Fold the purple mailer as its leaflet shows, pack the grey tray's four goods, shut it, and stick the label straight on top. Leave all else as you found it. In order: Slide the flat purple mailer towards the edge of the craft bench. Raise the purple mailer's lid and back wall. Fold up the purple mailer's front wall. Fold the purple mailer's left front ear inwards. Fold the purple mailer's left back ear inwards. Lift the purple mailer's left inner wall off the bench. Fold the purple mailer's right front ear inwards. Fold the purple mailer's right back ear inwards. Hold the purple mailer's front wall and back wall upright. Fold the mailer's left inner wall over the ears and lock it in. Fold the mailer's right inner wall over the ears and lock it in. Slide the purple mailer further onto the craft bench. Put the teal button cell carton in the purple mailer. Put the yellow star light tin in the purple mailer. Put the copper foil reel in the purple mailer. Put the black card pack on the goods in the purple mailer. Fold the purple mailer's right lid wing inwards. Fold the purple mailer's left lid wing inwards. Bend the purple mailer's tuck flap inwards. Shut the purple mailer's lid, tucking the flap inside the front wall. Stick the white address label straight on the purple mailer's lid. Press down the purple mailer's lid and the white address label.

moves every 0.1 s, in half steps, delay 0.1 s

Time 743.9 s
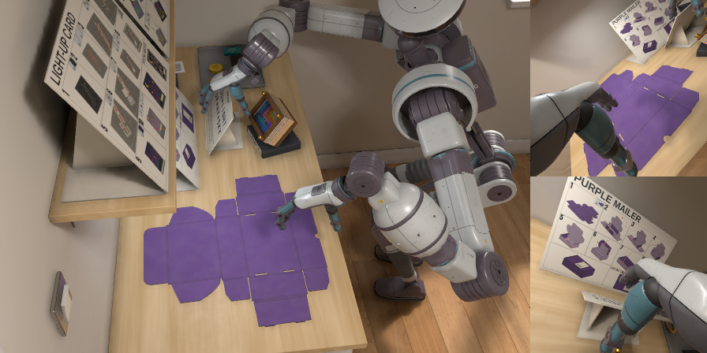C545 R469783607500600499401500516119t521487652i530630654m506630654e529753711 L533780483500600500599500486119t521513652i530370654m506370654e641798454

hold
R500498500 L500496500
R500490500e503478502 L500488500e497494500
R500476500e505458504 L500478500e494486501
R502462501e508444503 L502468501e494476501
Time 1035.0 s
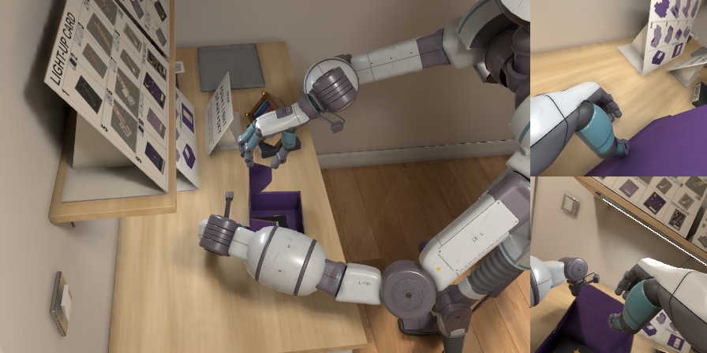C545 R500739500474596491404473493044t522526653i530591655m506590654e559748607 L481803495554567551584457468051t521477653i529406654m506406655e581762420

R481522499501502491500t500505500i500494500m500495500
R476528500501502488500
R474528498499504487500t500504500i500494500m500495500
R474526498499504487500t500504500i500494500m500495500
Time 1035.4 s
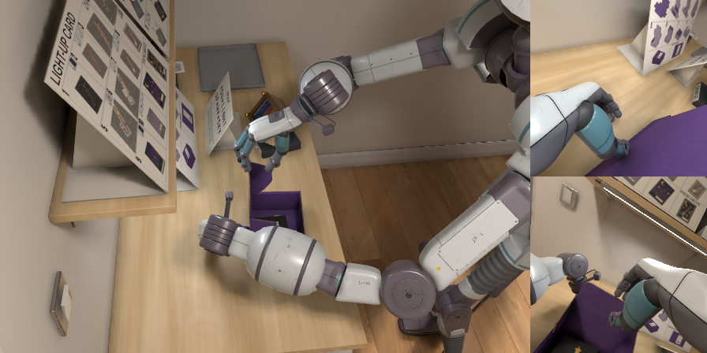C545 R497743500480598492402480494034t522531653i530585655m506586654e559749605 L481803495554567551584457468052t521478653i529406654m506406655e581762420

R477526498501502488500t500504500i500499500m500495500e494496491
R478524499501502488500t500504500m500495500
R482522501501502491500t499504500m500495500
R490512500499502494500t499504500m500495500
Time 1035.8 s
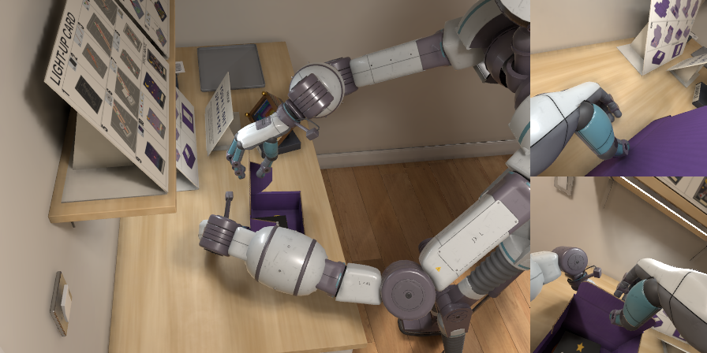C545 R492748499489599492401489496026t522535653i530583655m506580655e558749603 L481803495554567551584457468052t521478653i529406654m506406655e581762420

Rt500504500m500495500
R500500500t500505500m500495500
Rt500505500m500495500
Rt500504500m500495500
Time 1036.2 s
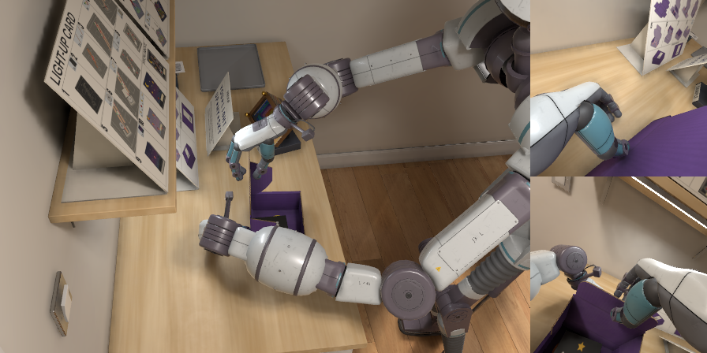C545 R491749499490599492401490497018t521540653i530583655m506574655e558749602 L481803495554567551584457468052t521478653i529406654m506406655e581762420

Rt500504500m500495500
Rt500504500m500495500 Lt500501501
Rt500504500m500494500
Rt500505500
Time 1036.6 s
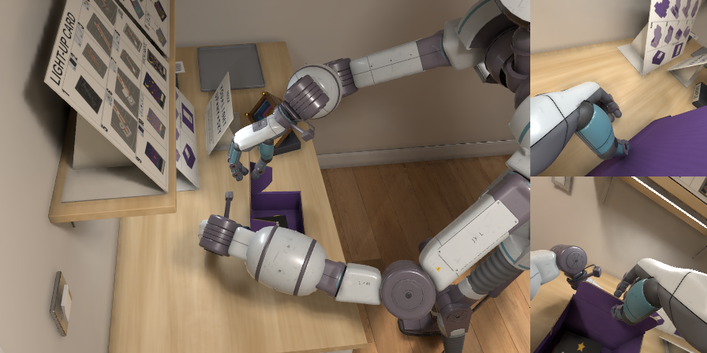C545 R491749499490599492401490497010t522545653i530583655m506568655e558749602 L481803495554567551584457468052t521478653i529406654m506406655e581762420

Rt500500499i500498500m500499500
Rt501512495i500491497m501496497
R500502500500500503500t503525490i500483495m501492495 Lt500502500
R504502501499500514500t504533485i500479492m501488493
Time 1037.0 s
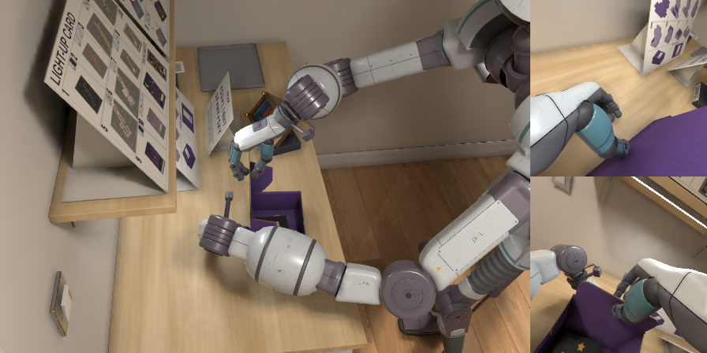C545 R491750499490599492401490496004t522548652i530578653m506566655e558749602 L481803495554567551584456468052t521479654i529406654m506406655e581762420

R512500501500500527500t503529487i500486495 Lt500500499
R517502500498500536500t503526488i499488496m501486493
R517502500497500538500
R516506499497500538500e526522532
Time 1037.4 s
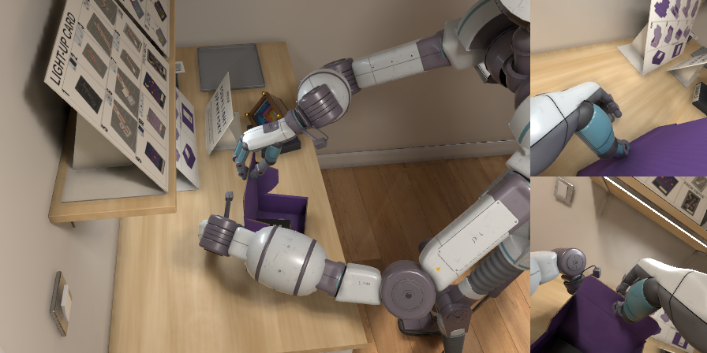C545 R493750500471595492404471496000t523552651i529572652m506566654e561752606 L481803495554567551584457468052t522478653i529406654m506406655e581762420

R514506501498500540500i500487495e528520530
R514506501498500540500e529522528
R514506501497500538500e530526524
R514510501497500538500e532528521
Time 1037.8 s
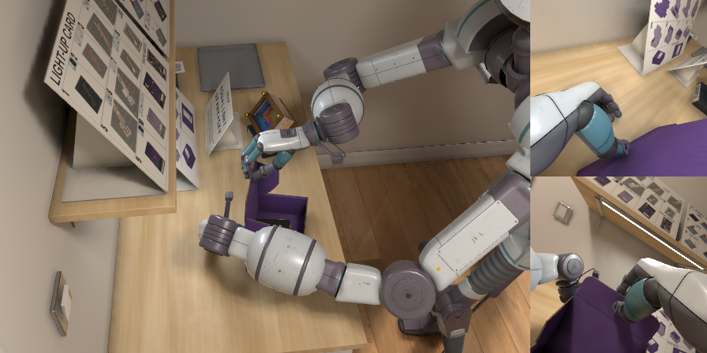C545 R495750500446584491416446497000t523552651i529573653m506567655e567756613 L481803495554567551584457468052t522478653i529406654m506406655e581762420

R514514501496502539500e535528520
R514518501498502540500t502524489i500485494e535528520
R514522501498500540500 Lt500501501
R512524501496500539500
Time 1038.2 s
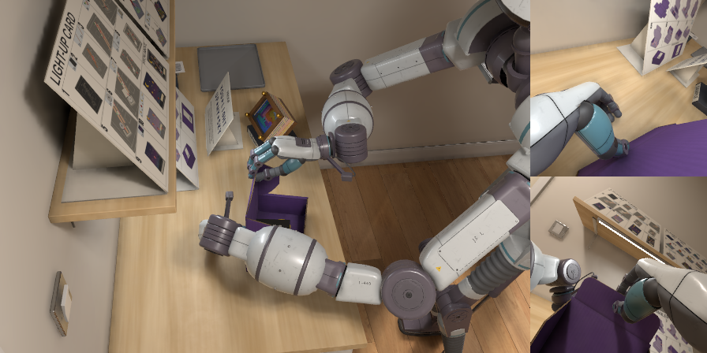C545 R497751499426566491434425497000t523553651i529574653m506567655e573762616 L481803495554567551584457468051t521478653i529406654m506406655e581762420

R509528504496500539500t501523490i500483493m500485492
R506534505497500538500e532526511
R504542505499502539500e527524507 Lt499502500
R501546506496502539500t502520491i500482492m503483491e523524502
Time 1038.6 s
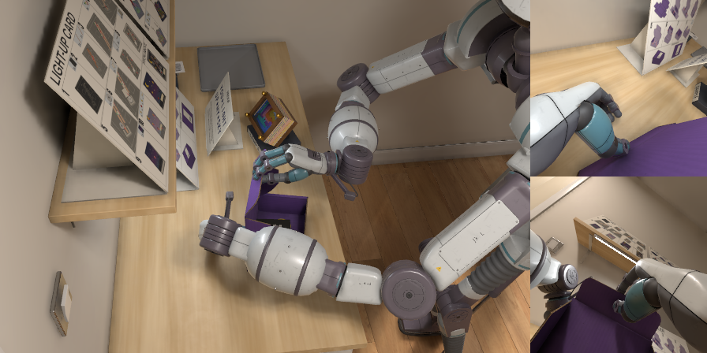C545 R500754499411544490456410498000t522555650i530575653m503568655e579767619 L482803495554567551584457468051t522477654i529406654m506406655e581762420

R499550504496500539500t503524488i500485494m503486493e522524497
R495550504497500538500e517520490 Lt499502500
R493550502497502538500e510518483
R493550502498502533500 Lt500501500
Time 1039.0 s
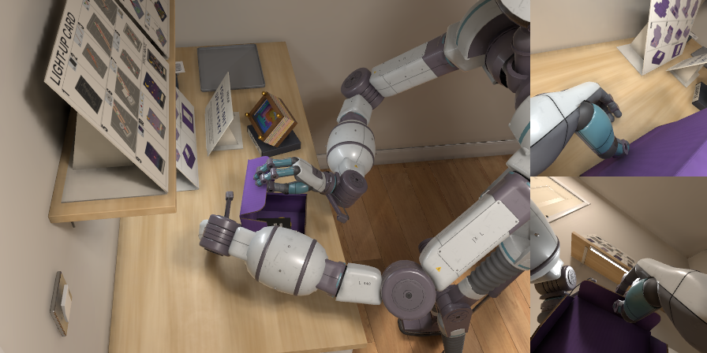C545 R500761500402517490483401499000t522555650i530573652m504570656e583772619 L482803495554567551584457468052t521479654i529406654m506406655e581762420

R492546501497500528500t504525488i499489496m503483492
R492530501497500518500
Lt501500499
hold
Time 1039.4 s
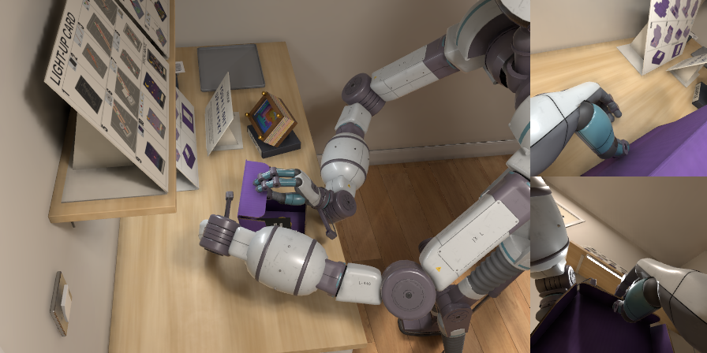C545 R499766500401498490502400500000t522554651i530571652m507572656e584774615 L482803495554567551584457468053t521479654i529406654m506406655e581762420

hold
R498500499500500500500
Lt500500501
hold
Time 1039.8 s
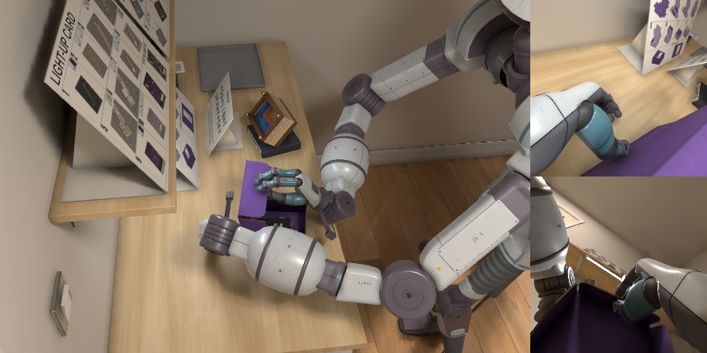C545 R500765500400497490503400499000t523554651i530571652m507571656e584774614 L482803495554567551584457468052t522478653i529406654m506406655e581762420

hold
Rt503522489i499492497m500484492
Rt501510496i500497499m500493497
Rt500499500i501500500m500500501
Ri500501500m500501500
Rt500499500
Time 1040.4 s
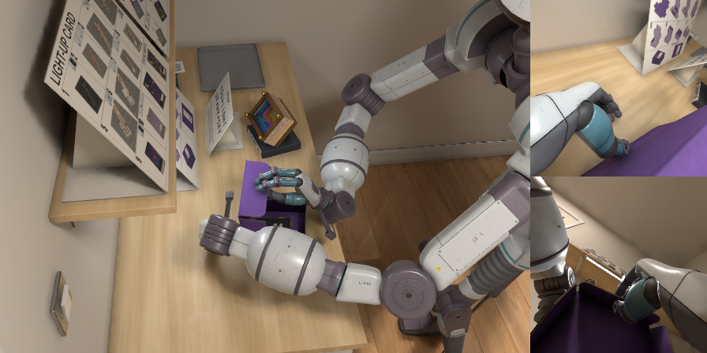C545 R500765500401497490503400499000t522553651i530573652m507573657e584774615 L482803495554567551584457468052t522478654i529406654m506406655e581762420

Ri499500500m500500499
Rt500498500i500501500m500501499
Rt500492501i500507501m500505499
Rt499485501i500515501m500511498
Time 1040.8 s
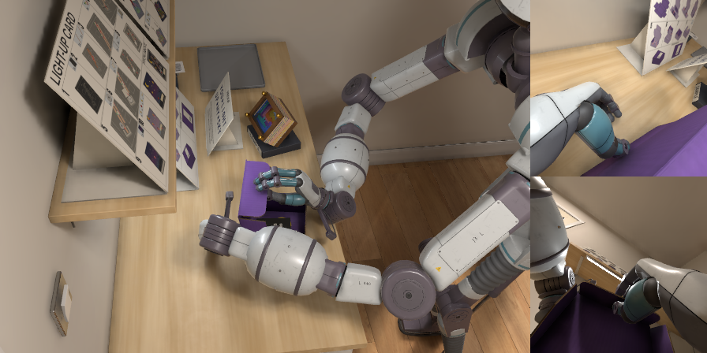C545 R500765499401497490503400500004t522551651i530575653m507576656e584774615 L482803495554567551584457468052t522478654i529406654m506406655e581762420

Rt499482502i500520501m499514498
Rt499486501i500519500m499510497
Rt500492501i500511501m499505498
Ri500499501m499501499
